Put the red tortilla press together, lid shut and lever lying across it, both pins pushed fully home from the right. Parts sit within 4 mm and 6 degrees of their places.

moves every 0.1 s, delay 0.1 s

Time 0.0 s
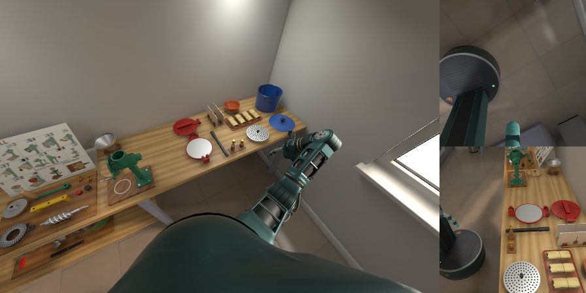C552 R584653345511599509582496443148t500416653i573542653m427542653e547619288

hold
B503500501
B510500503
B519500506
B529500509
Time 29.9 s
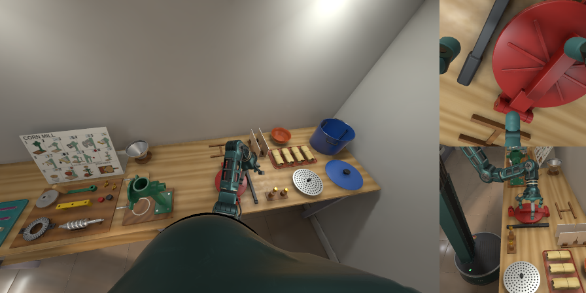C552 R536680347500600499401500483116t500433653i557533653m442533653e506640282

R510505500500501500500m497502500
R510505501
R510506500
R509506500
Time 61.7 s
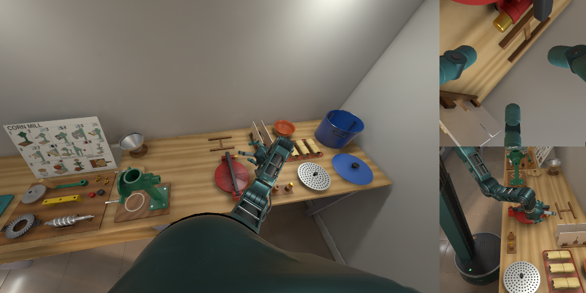C552 R540662368445556562469417547082t500451653i542524653m456525653e530630288

R515488498498530515500
R515487498499529515500
R514488498499529515500
R513488498499527514500
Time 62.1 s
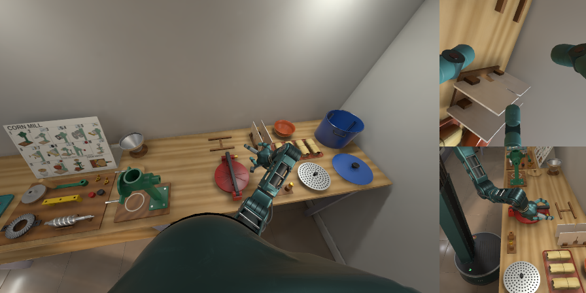C552 R547657368466547581510416553085t500450653i544525653m456525653e529634281

R511489499499524512500
R509492499499518510500
R506495500499513507500
R504497500500507504500
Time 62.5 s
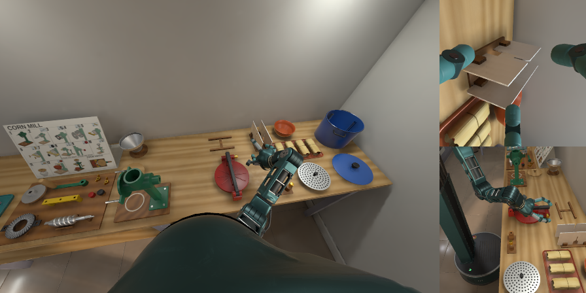C552 R552652368487544589541421546085t500450653i544525653m456525653e528637278

R501499500
hold
hold
B496500497
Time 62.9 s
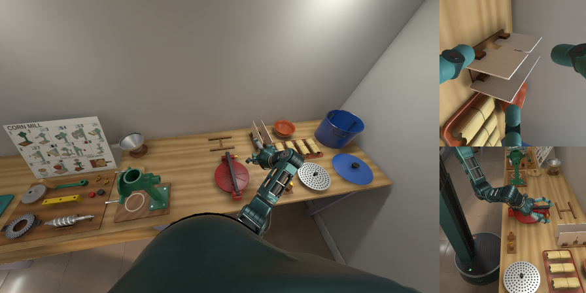C552 R553652368491544589547423543085t500450653i544525653m456525653e527637277

B485500490
B470501480
R502498496 B455501471
B446501466
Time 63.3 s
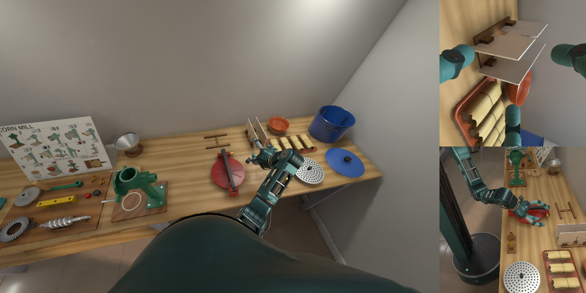C552 R554652367491545589547423543085t500450653i544525653m456525653e528637274

B441502463
R500499498 B442502461
B448501465
B459501473
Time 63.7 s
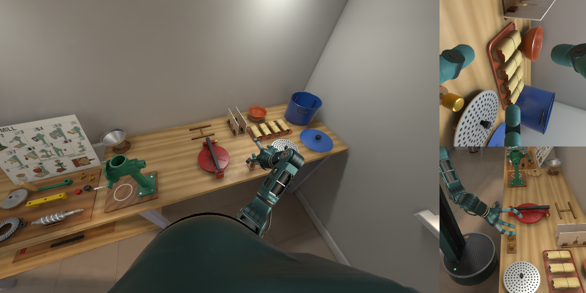C552 R553651368491544589547423543085t500450653i544525653m456525653e527637278

B473500481
R498501503
hold
hold
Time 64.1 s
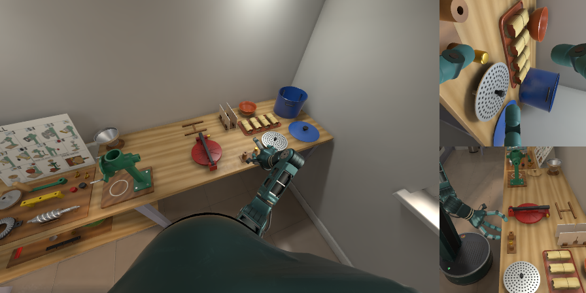C551 R553651368491543590547423542085t500450653i544525653m456525653e527637278

hold
hold
hold
hold
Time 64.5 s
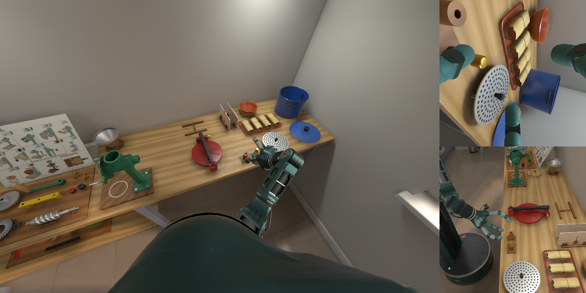C552 R553652368491544589547423543085t500450653i544525653m456525653e527637277

hold
hold
hold
R500502499t500501500
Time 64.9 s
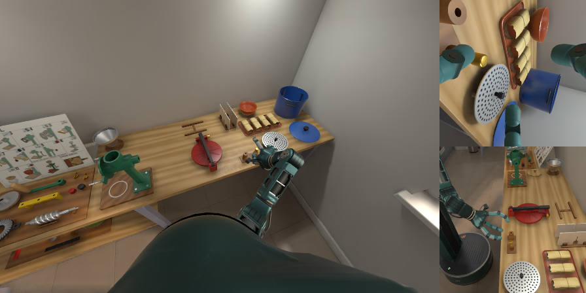C552 R553652367491544589547423543085t500450653i544525653m456525653e527637277

R501513499
R501525500t500510499i488493498m512493498
R501528500t500502500i498499500m502499500
R501523500t500506499i493496499m507496499
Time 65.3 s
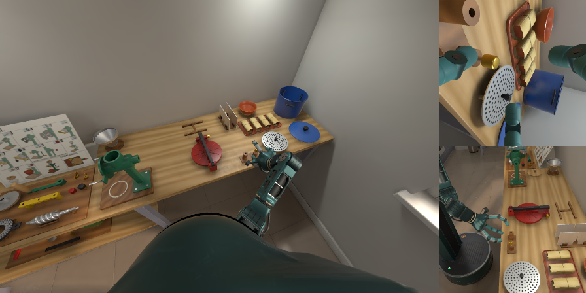C552 R554657368491544589547423543079t500453652i542524652m458524652e526638276

R501514499t500498500i502501500m498501500
Ri502501500
hold
hold
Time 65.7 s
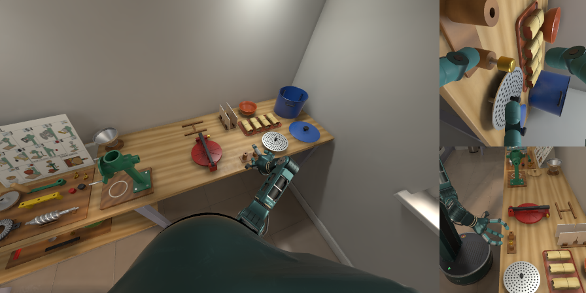C552 R554663367491544589547423543073t500455652i538522652m461522652e526639274

R498505509t500503500i498499500m502499500
R497510517501501499500t500505500i496498500m504498500
R497512520
R498511517t500505500i496498500m504498500
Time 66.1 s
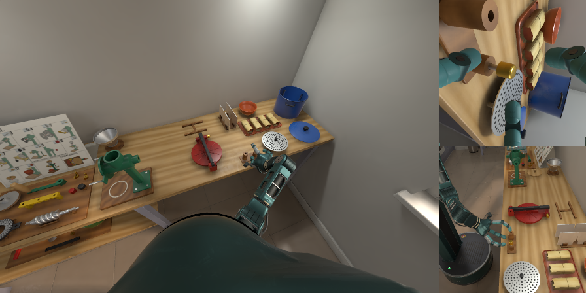C552 R553666372492543590547422542070t500457652i538522652m463522652e526638276

R499509514t500505500i496498500m504498500
R499508511i496498500
R499504506t500504500i496498500m504498500
R500501502t500504500i496498500m504498500
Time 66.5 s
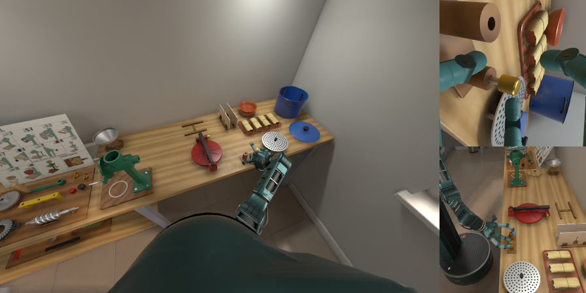C552 R553670377492543590546422542060t500463652i533519652m467519652e526636280

Rt500504500i496498500
Rt500504500i496498500m503498500
Rt500504500i496498500m503498500
Rt500504500i496498500m503498500
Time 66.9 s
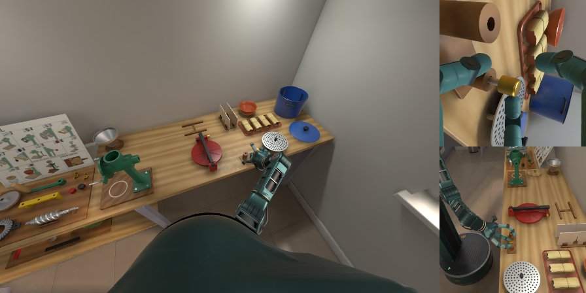C552 R553670377492543590546422542051t500467652i529517652m470517652e526636280

Rt500504500i496498500m503498500
Rt500504500i496498500m503498500
Rt500504500i496498500m503498500
Rt500504500i496498500m503498500
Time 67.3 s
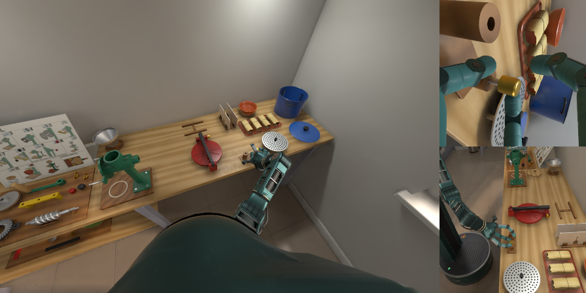C552 R553670377492543590547422542040t500473652i524514652m474515652e526636280

Rt500504500i496498500m503498500
Rt500504500i496498500m503498500
Rt500504500i496498500m503498500
Rt500504500i496498500m501500500
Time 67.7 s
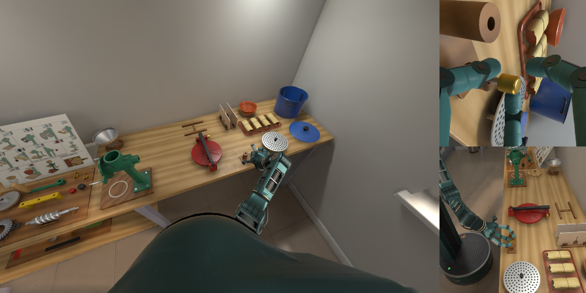C552 R553670377492543590547422542031t500478652i520512652m477513652e526636280

Rt500504500i496498500m499501500
Rt500504500i496498500
Rt500504500i496498500
Rt500504500i496498500
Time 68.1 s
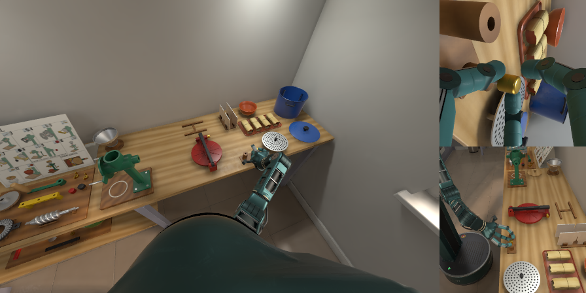C552 R553670377492543590547422542025t500483652i516509652m477513652e526636280

Rt500504500i496498500
Rt500504500i496498500
Rt500504500i496498500
Rt500504500i496498500
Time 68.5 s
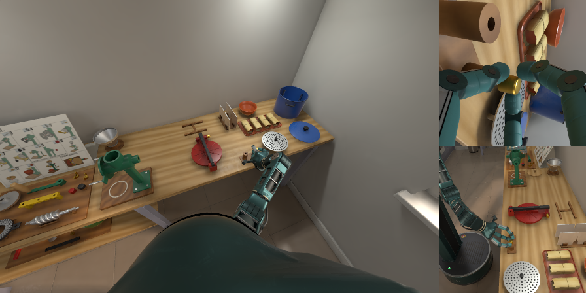C552 R553670377492543590547422542019t500488652i511506652m476514652e526636280

Rt500499500i496498500
Ri496497500
Rt500501500i498499499
Rt500514493i485491489m516491493
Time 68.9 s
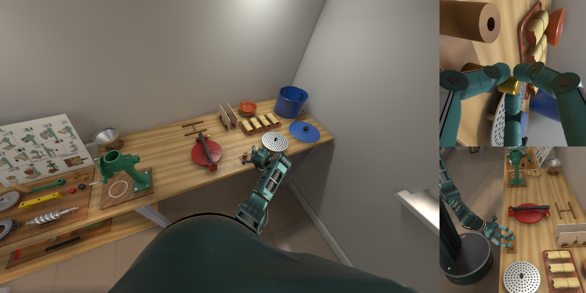C552 R553670377492543590547422542017t500488652i508505653m476514652e526636280

Rt500525485i472484476m530483482
Rt500526482i468482470m536479476
Ri470483472m535480476
Ri470483472m534480477
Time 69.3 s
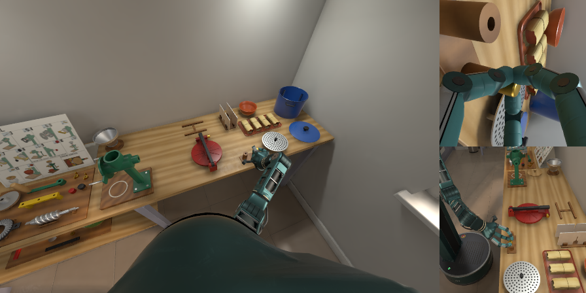C552 R553670377492543590547422542009t500494650i505503651m477513651e526636280

Rt500522485i472484475m532482480
Rt500520488i475485479m529483483
hold
R500498500t500520487
R500490500
R500479501
R500470501500500500500
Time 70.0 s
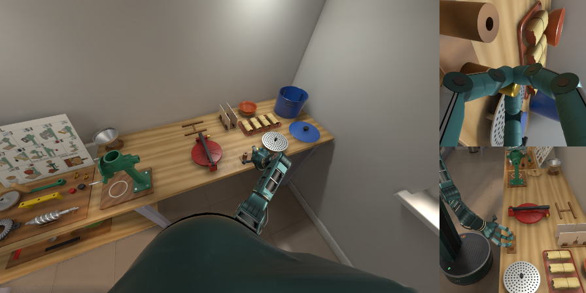C552 R553668377492543590547422542009t500494651i505503651m477513652e526636280

R498468501498501502500t500521485i473484476m531482480
R492470506493504509500t500524483i470483472m534480477
R484474511488508517500t500527480i467481467m537478473
R477480511486511523500t500528479i466480465m539478471
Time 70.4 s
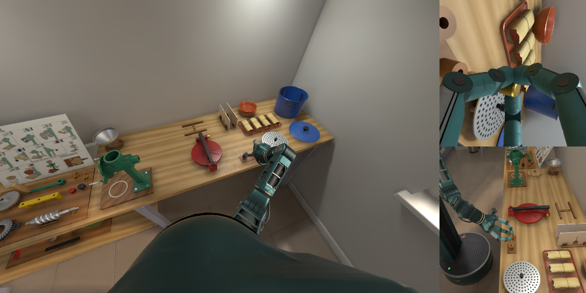C552 R552656378492547588552426544009t500494650i505503650m477513652e528633284

R473488508486512527500
R471495503486512528500
R472498498486511528500
R473503493484509527500
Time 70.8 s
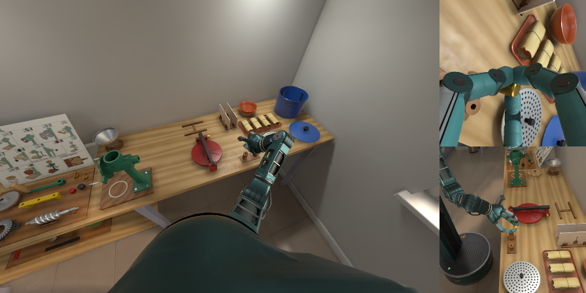C552 R541651381486560579580460544009t500494650i505503650m478513651e529628290

R474506491483508527500
R476510489481507526500
R477512488479506525500
R478513487478506523500
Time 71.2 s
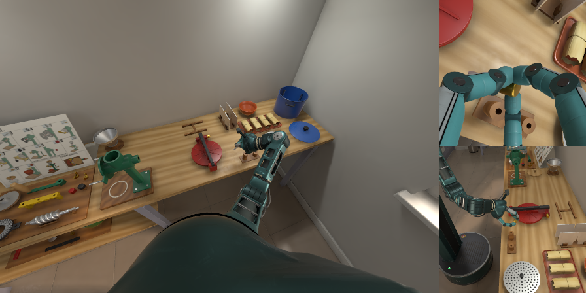C552 R529653378470570565592503538009t500494650i505503650m478513651e529627292

R479513486476506521500
R481513486475506519500
R483514487475505517500
R485519488480505514500
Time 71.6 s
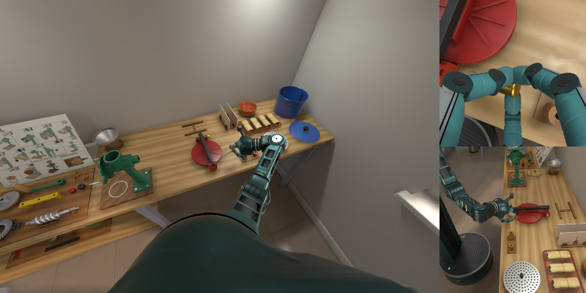C552 R520659372452576544588542522009t500494650i505503650m478513651e529626294

R486524489486504510500
R489524491493502505500
R493519495t500526481i468481469m536479474
R497511498t500521486i473485477m530483481
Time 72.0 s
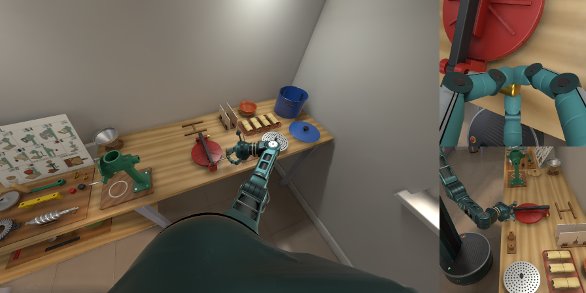C552 R515667367443576530581558507009t500494650i505503650m478513651e528626294

R499505500t500519487i475485479m529483483
hold
hold
hold
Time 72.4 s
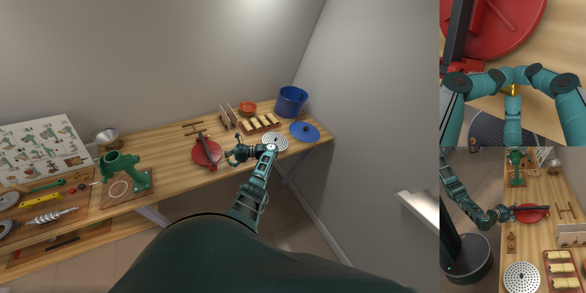C552 R513671366442576530581559506009t500494650i505503651m477513652e528626294

hold
R499499499499500502500
R497499497498500503500
R496500497499499503500
R495501498
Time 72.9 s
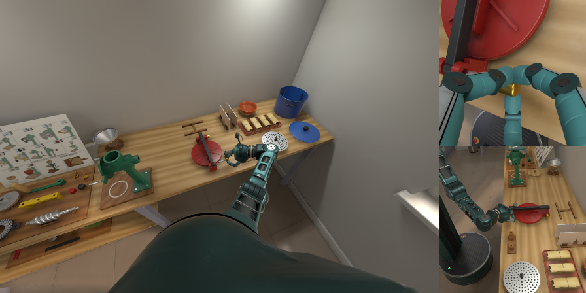C552 R513671366441575529579561506009t500494650i505503651m477513652e528626294

R495500498
R494500498
R494500498
R494500498
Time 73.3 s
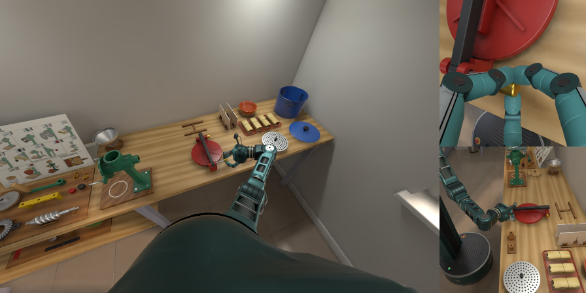C552 R510671365440575528579561506009t500494650i505503651m477513652e527627293

R493500497t500522484i471483474m533481478
R491500496t500525482i468482470m536479475
R491501496t500527479i466480465m539478471
hold
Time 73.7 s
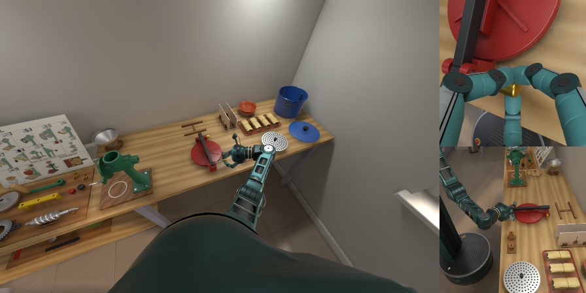C552 R509671364440575529579561506009t500494650i505503650m477513652e525629291

Rt500527479
R494501498
R493501498
R490501497
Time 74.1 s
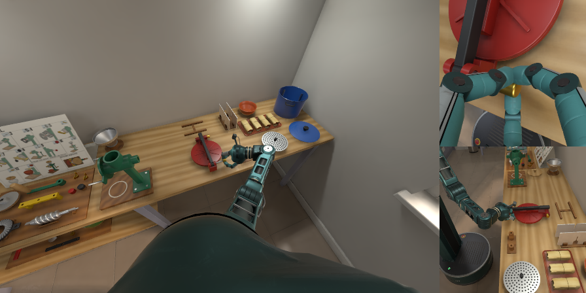C552 R508671364440575529579561506009t500494650i505503650m478513651e525629291

R485501495
R482501494
R481501493
R481502493
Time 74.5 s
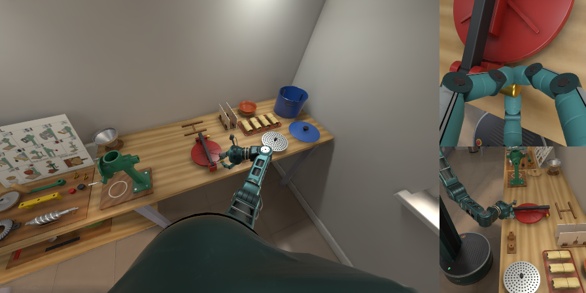C552 R505671363440575529579561506009t500494650i505503650m478513651e523631289

R481503494
R483504494
R486504495
R488503496
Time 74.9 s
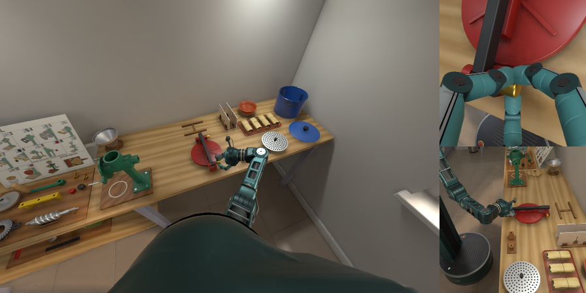C552 R500672361440575529579561507008t500495650i505503650m478513651e519634287

R489503496
R490503497
hold
hold
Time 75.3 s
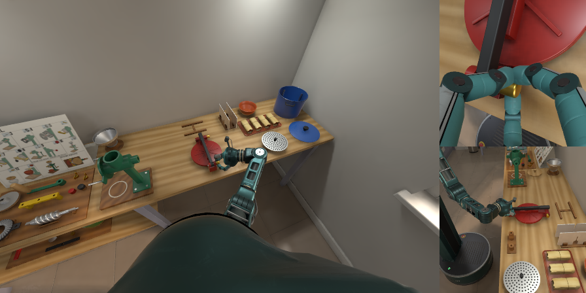C552 R499672361440575529579561507008t500495650i505503650m478513651e518635286

R495502498499500500500t500521486i472484476m531482481
R497500499t500507496i489494494m512493496
R498500500500500500500t500499500i501500500m500500501
R499498500t500499500m499500500
R499493499t500499499i501501499m499500499
R500486499t500499499i501501499m500500499
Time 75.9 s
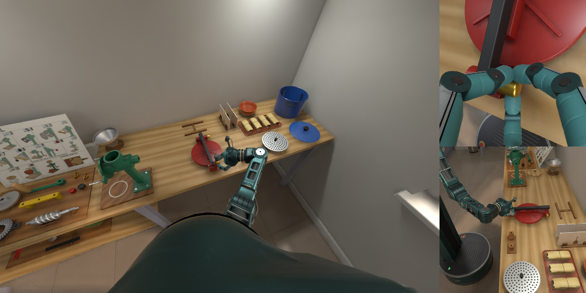C552 R500671361440575529579561506014t500492651i507504651m475514653e519635286

R505476498t500493500i506503500m497502499
R511467496t500484501i515509501m492505499
R515458493t500478502i519511502m486508500
R516452492t500477502i520512502m484509501
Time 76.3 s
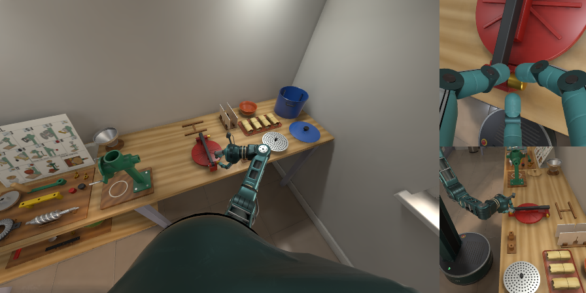C552 R502662360440575529579561506026t500484650i513508651m471517652e520635286

R515451493t500479502i519511501m484509501
R513454494t500483500i516509500m487508500
R509464495m493504500
R506475497t500495500m498501500
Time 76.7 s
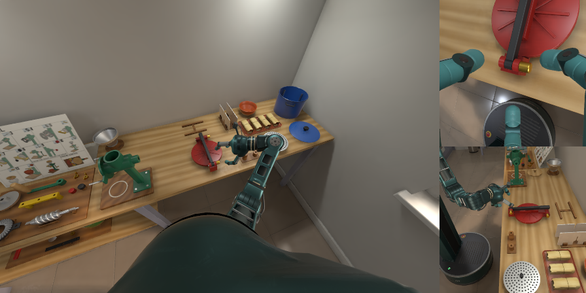C552 R508643357440575529579561506077t500457653i536521653m452528653e525632288

R503487498m501499500
Rm503498500
R500500500m504498500
Rm504498500
